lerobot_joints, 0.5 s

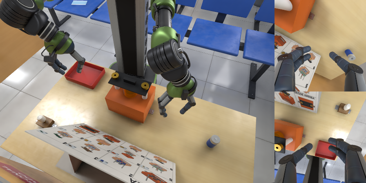R joints -15 19 82 40 -94 98, 564 -18 229, 4 0 -100, 20 -98 0, 41, tips 0 -29 145, 12 29 146, -12 29 146. L joints 11 20 68 -36 -84 -76, 605 382 155, 21 -2 -98, -31 95 -9, 48, tips 0 33 145, 12 -33 147, -12 -33 147. Torso joints 806. Base. Camera 911 335 693, -55 -16 -82, -25 97 -2
{"right_j1.pos": -15.2, "right_j2.pos": 19.2, "right_j3.pos": 81.6, "right_j4.pos": 39.6, "right_j5.pos": -93.9, "right_j6.pos": 98.2, "right_grip.pos": 33, "right_thumb_x.pos": 0.0, "right_thumb_y.pos": -28.9, "right_thumb_z.pos": 144.7, "right_index_x.pos": 11.5, "right_index_y.pos": 29.4, "right_index_z.pos": 146.0, "right_middle_x.pos": -11.5, "right_middle_y.pos": 29.4, "right_middle_z.pos": 146.0, "left_j1.pos": 11.2, "left_j2.pos": 20.3, "left_j3.pos": 68.0, "left_j4.pos": -36.2, "left_j5.pos": -84.2, "left_j6.pos": -76.2, "left_grip.pos": 38, "left_thumb_x.pos": 0.0, "left_thumb_y.pos": 32.9, "left_thumb_z.pos": 145.2, "left_index_x.pos": 11.5, "left_index_y.pos": -32.7, "left_index_z.pos": 146.5, "left_middle_x.pos": -11.5, "left_middle_y.pos": -32.7, "left_middle_z.pos": 146.5, "t1.pos": 805.7, "forward.pos": 0.0, "left.pos": 0.0, "turn_left.pos": 0.0}

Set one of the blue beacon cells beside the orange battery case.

{"right_j1.pos": -20.5, "right_j2.pos": 3.3, "right_j3.pos": 103.2, "right_j4.pos": 14.7, "right_j5.pos": -69.0, "right_j6.pos": 157.6, "right_grip.pos": 32, "right_thumb_x.pos": 0.0, "right_thumb_y.pos": -28.8, "right_thumb_z.pos": 145.1, "right_index_x.pos": 11.5, "right_index_y.pos": 28.3, "right_index_z.pos": 146.2, "right_middle_x.pos": -11.5, "right_middle_y.pos": 28.3, "right_middle_z.pos": 146.2, "left_j1.pos": 12.6, "left_j2.pos": 18.7, "left_j3.pos": 68.9, "left_j4.pos": -37.7, "left_j5.pos": -79.7, "left_j6.pos": -82.2, "left_grip.pos": 39, "left_thumb_x.pos": 0.0, "left_thumb_y.pos": 34.3, "left_thumb_z.pos": 144.9, "left_index_x.pos": 11.5, "left_index_y.pos": -32.3, "left_index_z.pos": 146.4, "left_middle_x.pos": -11.5, "left_middle_y.pos": -32.3, "left_middle_z.pos": 146.4, "t1.pos": 805.8, "forward.pos": 0.0, "left.pos": 0.0, "turn_left.pos": 0.0}
